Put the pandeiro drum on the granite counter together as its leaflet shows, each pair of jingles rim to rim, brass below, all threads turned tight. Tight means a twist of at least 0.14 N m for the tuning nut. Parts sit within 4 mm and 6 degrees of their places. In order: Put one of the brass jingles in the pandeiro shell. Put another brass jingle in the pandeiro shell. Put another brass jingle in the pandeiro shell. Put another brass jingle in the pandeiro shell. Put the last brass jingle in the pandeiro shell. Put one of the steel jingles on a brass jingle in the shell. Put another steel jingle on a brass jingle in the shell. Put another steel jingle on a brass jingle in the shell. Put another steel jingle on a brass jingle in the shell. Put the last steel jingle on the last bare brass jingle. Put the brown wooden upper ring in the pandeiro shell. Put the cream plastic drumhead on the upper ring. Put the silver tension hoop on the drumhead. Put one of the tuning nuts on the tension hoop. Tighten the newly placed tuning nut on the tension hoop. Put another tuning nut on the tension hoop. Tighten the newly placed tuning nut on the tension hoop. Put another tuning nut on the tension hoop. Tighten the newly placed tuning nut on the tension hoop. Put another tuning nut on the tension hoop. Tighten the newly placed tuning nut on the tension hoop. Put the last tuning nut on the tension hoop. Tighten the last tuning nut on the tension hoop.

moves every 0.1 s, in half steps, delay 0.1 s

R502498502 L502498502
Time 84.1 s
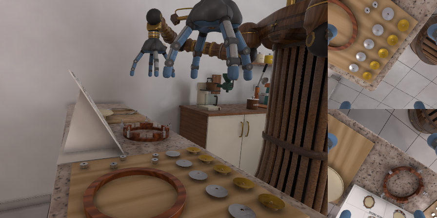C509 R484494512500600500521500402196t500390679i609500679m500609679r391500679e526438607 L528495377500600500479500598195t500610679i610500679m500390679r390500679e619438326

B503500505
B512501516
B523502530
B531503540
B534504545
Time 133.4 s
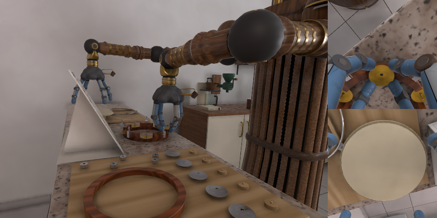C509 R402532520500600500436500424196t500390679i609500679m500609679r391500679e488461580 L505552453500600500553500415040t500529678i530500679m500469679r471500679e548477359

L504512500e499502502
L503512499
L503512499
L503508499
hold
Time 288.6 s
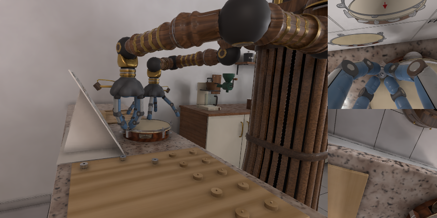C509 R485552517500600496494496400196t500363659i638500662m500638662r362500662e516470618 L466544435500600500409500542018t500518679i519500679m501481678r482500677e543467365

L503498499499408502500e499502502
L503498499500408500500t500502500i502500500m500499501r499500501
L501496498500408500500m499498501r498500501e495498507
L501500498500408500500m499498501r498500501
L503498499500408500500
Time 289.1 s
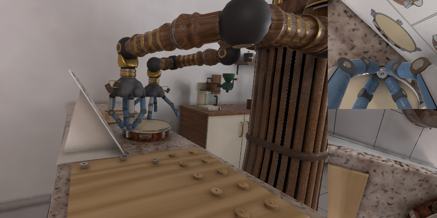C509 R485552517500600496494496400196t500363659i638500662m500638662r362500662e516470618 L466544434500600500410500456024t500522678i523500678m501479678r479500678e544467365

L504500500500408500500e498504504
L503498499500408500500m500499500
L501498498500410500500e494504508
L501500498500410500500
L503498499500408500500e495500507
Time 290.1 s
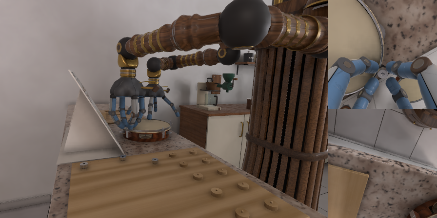C509 R485552517500600496494496400196t500363659i638500662m500639661r362500662e516470618 L466544435500600500563500422026t500523678i523500678m500477679r478500678e544469365

L503500499500408500500e498504504
L503500499500408500500
L503498499500408500500e498502504
Rm499495503 L503498499500408500500
L503498499500410500500
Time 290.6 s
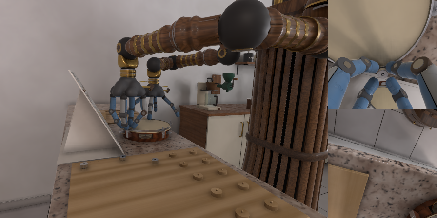C509 R485552517500600496494496400196t500363659i638500662m500639661r362500662e516470618 L466545434500600500600500501026t500523678i523500678m500477679r478500678e544469365

L503500499502410501500e499506502
L503498499502408501500
L503498499500408500500e498506504
L503500499500408500500
L501498498500408500500e498504504
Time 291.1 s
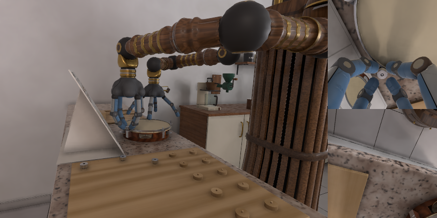C509 R485552517500600496494496400196t500363659i638500662m500638662r362500662e516470618 L466545434500600500562500578026t500523678i523500678m500477679r478500678e544471365

L503498499500408500500
L503498499500408500500
L503498499500408500500e498506504
L503500499500408500500
L503498499500434500500
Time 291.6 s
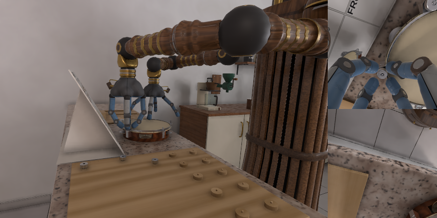C509 R485552517500600496494496400196t500363659i638500662m500638662r362500662e516470618 L466544434500600500477500597026t500523678i523500678m500477679r478500678e544472365

Rm499497503 L503500499500472500500
L503498499
Rm499496503
hold
L503500499t500496500i496500500m500504500r504500500
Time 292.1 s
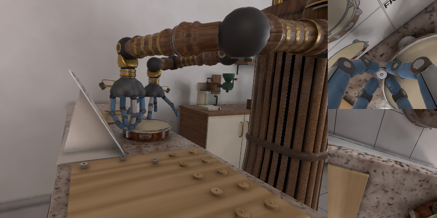C509 R485552517500600496494496400196t500363659i638500662m500639661r362500662e516470618 L466544435500600500449500586026t500523678i523500678m500477679r478500678e544473365

L503502499
L503502499500512500500t500496500i496500500m500504500r504500500
L501500498500532500500t500496500i496500500m500505500r504500500e495494507
L503498499500554500500t500499500i498500499m500503499r502500499
Rm500494504 L503498499500576500500t500496498i493500496m500507496r507500496e499494502
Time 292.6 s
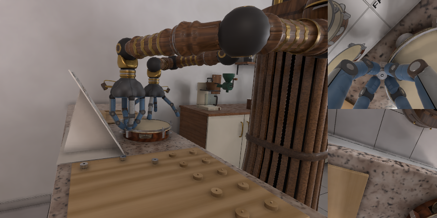C509 R485552517500600496494496400196t500363659i638500662m500639661r362500662e516470618 L466545434500600500465500594017t500518679i518500679m500481679r481500679e544473365

L503500499502588501500t500494495i489500493m500512492r511499493
L503498499502592501500t500493495e496496505
L503498499500592500500t500494496i491500495m501510494
L502498501500590500500t500496498i493500496m501507496r507499496e498494504
L502504501500590500500t500501501i499500500m501501500r501500500
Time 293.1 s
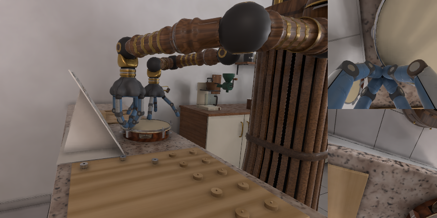C509 R485552517500600496494496400196t500363659i638500662m500638661r362500662e516470618 L466544434500600500548500588006t500513675i513500675m500487675r487500675e544471365

L502504501500592500500t500501501i498500499m501502499r502500499e498498504
L503504499500592500500t500499500i497500499m501503499r503500499
L503504499500592500500i496500498m501505498r505500498e499498502
L503504499500590500500t500498499i495500497m501506497r506499497
L502504501500590500500e498500504
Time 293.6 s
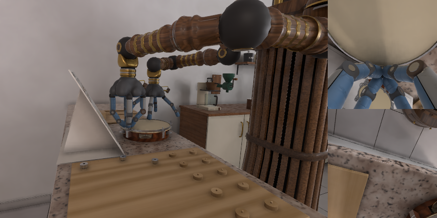C509 R485552517500600496494496400196t500363659i638500662m500638661r362500662e516470618 L466544434500600500598501518006t500513676i513500675m500488675r487501675e544469365

L502504501500592500500
L503504499500592500500e495500507
L503504499501590498500m500505497
L503504499500590500500e498504504
L503504499500592500500e498500504
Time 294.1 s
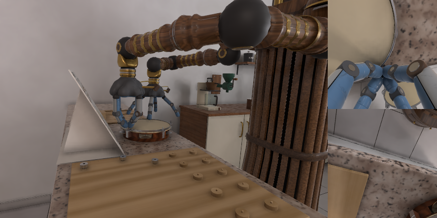C509 R485552517500600496494496400196t500363659i638500662m500638661r362500662e516470618 L465544434500600500577500436006t500513676i513501675m500488675r487501675e544468365

L503504499500592500500
L503504499500590500500e499498502
L503504499500590500500
Rm499495504 L503504499500592500500e498504504
L503504499500592500500
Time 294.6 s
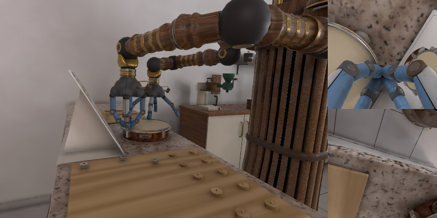C509 R485552517500600496494496400196t500363659i638500662m500638661r362500662e516471618 L466544434500600500498500400006t500513675i513501675m500488675r487501675e543467365

L503504499500590500500e498500504
Rm499494504 L503504499500590500500
L503504499500592500500e498502504
L503504499502592501500
Rm499494504 L503504499502592501500e496500505
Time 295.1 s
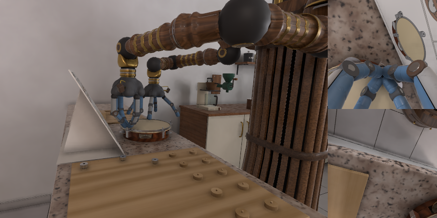C509 R485552517500600496494496400196t500363659i638500662m500639661r362500662e516470618 L466544434500600500421500439006t500513675i513500675m500488675r487501675e543467365

L503504499500590500500
Rm499494504 L502504501500590500500
L502504501500592500500e498500504
Rm500494504 L503504499502592501500
L503504499502590501500e496502505
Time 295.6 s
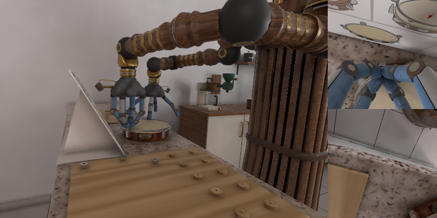C509 R485552517500600496494496400196t500363659i638500662m500638662r362500662e516470618 L466544434500600500403500523006t500513675i513500675m500488675r488500675e543466365

L503504499500572500500
L502504501500536500500
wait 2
L503502499
L503500499t500501500i498500499m500502499r502500499
L502500501500486500500t500506502i504500502m500495502r495500502
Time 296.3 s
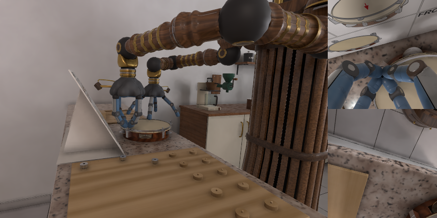C509 R485552517500600496494496400196t500363659i638500662m500638662r362500662e516470618 L466544434500600500421500561006t500513675i513500675m500488675r487500675e543466365

L502500501500468500500t500510503i509500503m500490503r490500503
L503500499500442500500t500509503i510500504m500489504r489500504e498504504
L503500499500418500500i509500503m500491503
L503498499499406502500i504500502m500496502e499498502
L503498499499406502500m500499500r499500500
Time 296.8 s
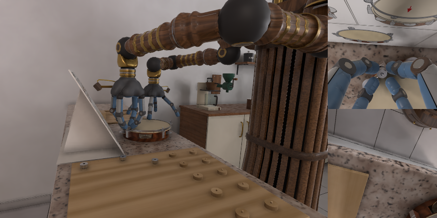C509 R485552517500600496494496400196t500363659i638500662m500638661r362500662e516470618 L466544435500600500403500522026t500523678i522500678m500477679r478500679e543467365

L503496499500406500500e498504504
L503500499501406498500i499500500
L501500498500406500500e498504504
L503500499500406500500
L503496499500406500500e499498502
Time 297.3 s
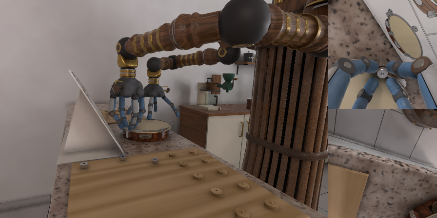C509 R485552517500600496494496400196t500363659i638500662m500638662r362500662e516470618 L466545434500600500423500436027t500523679i523500679m500477679r477500679e544467365

L503498499500406500500
L503498499500406500500
L503500499500408500500e498508504
L501498498500408500500
L502498501500406500500e494502508
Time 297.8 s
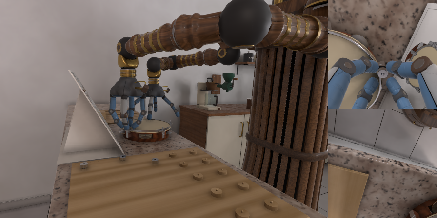C509 R485552517500600496494496400196t500363659i638500662m500638662r362500662e516470618 L466544434500600500504500400027t500523679i523500679m500477679r477500679e544468365

L503500499500406500500
L503498499500406500500e498504504
L503498499500406500500
L503498499500406500500e498504504
L503500499500406500500
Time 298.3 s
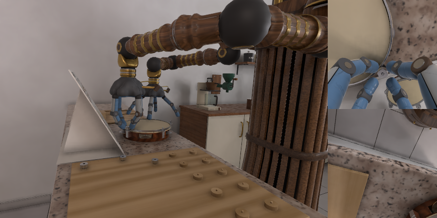C509 R485552517500600496494496400196t500363659i638500662m500638662r362500662e516470618 L466544434499600500582500442027t500523679i523500679m500477679r477500679e544468365

L503500499500406500500e498506504
L503500499500406500500e498504504
L503498499500408500500e498504504
L503498499502408501500
L503500499502406501500e499508502
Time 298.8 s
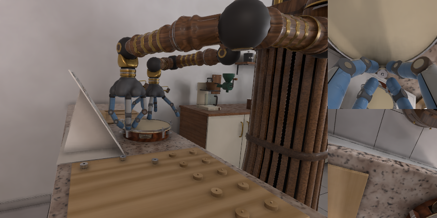C509 R485552517500600496494496400196t500363659i638500662m500638662r362500662e516470618 L466544434500600499596500529027t500523679i523500679m500477679r477500679e544469365

L503500499500406500500
L503498499500406500500e498504504
L503498499500406500500
L501496498500406500500e498502504
L503498499500406500500
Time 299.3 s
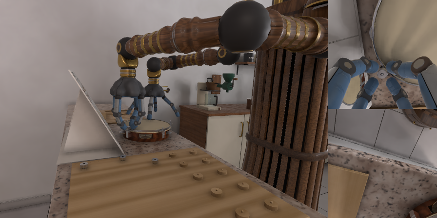C509 R485552517500600496494496400196t500363659i638500662m500638662r362500662e516470618 L466544434500600500535500594027t500523679i523500679m500477679r477500679e544471365

L503498499500406500500e498506504
L503500499500418500500
L503500499500456500500
L503500499500488500500
L503498499
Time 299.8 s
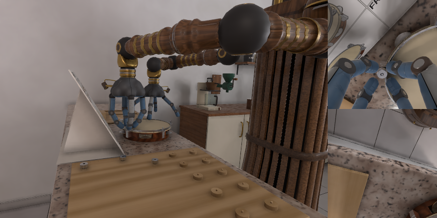C509 R485552517500600496494496400196t500363659i638500662m500638662r362500662e516470618 L466544434500600500462500592027t500523679i523500679m500477679r477500679e544472365

hold
Lt500496500i495500499m500503500r503500500
L503496499t500495500i494500499m500504500r505500500
L503494499i494500500m500505500
Lt500495500i495500500m500505500r505500500
Rm499495504 Lt500495500i495500500m500505500r505500500
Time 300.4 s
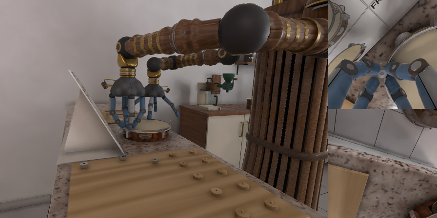C509 R485552517500600496494496400196t500363659i638500662m500638662r362500662e516470618 L466544434500600500461500592020t500519679i518500679m500480679r480500679e544472365

Lt500495500i494500500m500505500r505500500
Lt500495500i499500500m500505500r505500500
Rm499494504 Lt500497500m500505500r506500500
Lt500499499i495500497m500503498r503500498
L503504499t500496497i489500495m500508495r507500495
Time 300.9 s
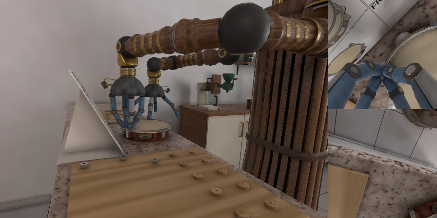C509 R485552517500600496494496400196t500363659i638500662m500639661r362500662e516470618 L466543434500600500461500592008t500513679i515500680m500485680r486500680e544471365

L503510499500504500500t500494497i488500495m499509495r508500495
L503514499500518500500m500508496r509500496
L503516499500538500500t500494498i489500495m500509496r509500496e498504504
Rm500494504 L503518499500566500500t500494497i488500494m500510495r510500495e498504504
L503518499500586500500t500493496i487500493m500511494r511500494e498506504
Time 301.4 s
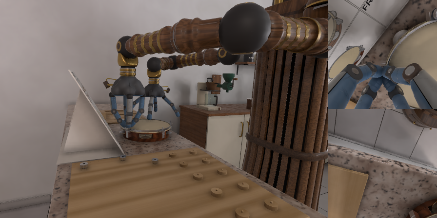C509 R485552517500600496494496400196t500363659i638500662m499638661r362500662e516470618 L465543434500600500476500597003t500511678i511500678m500488678r488500678e544471365

L503518499500592500500i486500492m501512493r513500493e499502502
L503518499500592500500t500492495i485500492m501513492r514500492e499504502
L503518499501594498500t500491495i484501491m501514492e498504504
L503518499501594498500t500490494i483501490m501515491r516499491e498504504
L503518499500592500500i482501489m501516490r517499490e498508504
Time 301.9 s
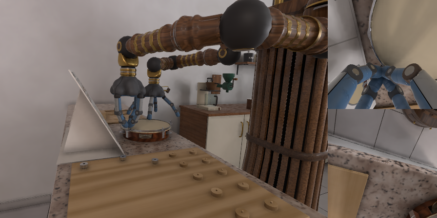C509 R485552517500600496494496400196t500363659i638500662m500638661r362500662e516470618 L466543434499600500558500582002t500510678i511499678m499489678r488501678e544469365

Rm500494504 L503518499500592500500t500489493i481500488m501517489r518499489e498508504
L503518499500594500500i480500487m501518488r519499488e498508504
L503518499500594500500t500488492i479500486m501519487r520499487e498510504
Rm501494504 L503518499500594500500t500487492i478500486m501520487r521499487e498508504
L503518499500592500500t500486491i476500485m501521486r522499486e495504507
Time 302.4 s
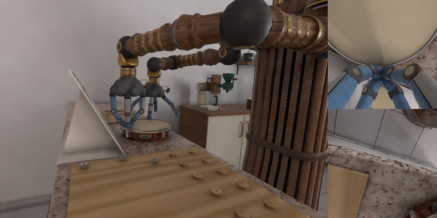C509 R485552517500600496494496400196t500363659i638500662m500638661r362500662e516470618 L466544434499600500600501506001t500510678i511500678m499489678r488501678e544468365

L503516499500592500500i475500484m501522485r523499485e498508504
L503516499500594500500t500485490i474500483m501523484r525499484e498510504
L503516499500594500500m501524484e498508504
L503516499500592500500e498506504
L503516499500592500500e498506504
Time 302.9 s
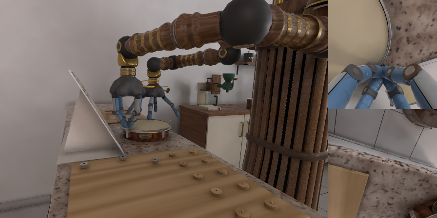C509 R485552517500600496493496400196t500363659i638500662m500638661r362500662e516470618 L466544434500600500567500426001t500510677i511500678m499489677r488501678e544468365

L503516499500594500500e498506504
Rm500493504 L503516499500594500500e498506504
L503516499500594500500e498506504
L503516499499592502500e495506507
L503516499499592502500e499506502
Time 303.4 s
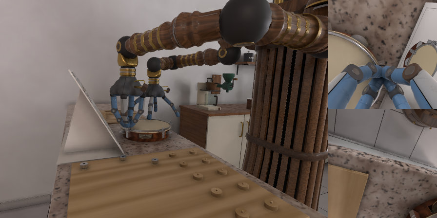C509 R485552517500600496493496400196t500363659i638500662m500638662r362500662e516470618 L466544434500600500484500401001t500510677i511500678m499489678r488501678e543466365

Rm499495504 L503516499500594500500e498510504
L503516499500594500500e495510507
L502516501500594500500e498508504
Rm500494504 L502516501500592500500e498506504
L502520501502574501500e499508502
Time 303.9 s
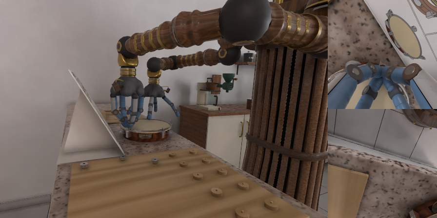C509 R485552517500600496494496400196t500363659i638500662m500639661r362500662e516470618 L466544434500600499413500451001t500510677i511500678m499489678r489501678e543466365

Rm500493504 L502524501502552501500
L502524501500542500500
L502524501500540500500r525499483
L502524501501540498500
L503524499503540499500
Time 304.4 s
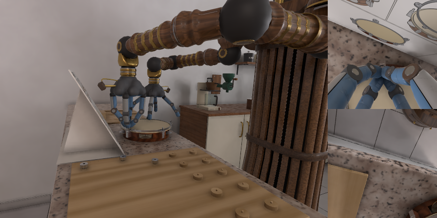C509 R485552517500600496494496400196t500363659i638500662m500638662r362500662e516470618 L466544434499600499400499500001t500510677i511498679m498489678r488502678e543466365

L502524501502540501500e499512502
L502524501500538500500e498506504
Rm500495504 L502524501500534500500e498510504
Rm500495503 L502524501502528501500e499518502
L502524501502518501500e499516502
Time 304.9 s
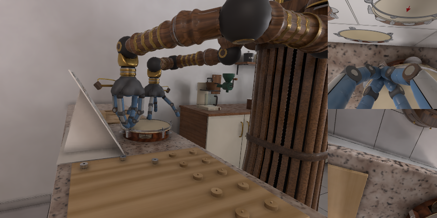C509 R485552517500600496494496400196t500363659i638500662m500638662r362500662e516470618 L466544434500600499406500535001t500510677i511495679m496489678r488503678e543465365

Rm500495504 Le499514502
hold
hold
L502512501i474504482
L502502501t500490493i480504486m504518487r519498487
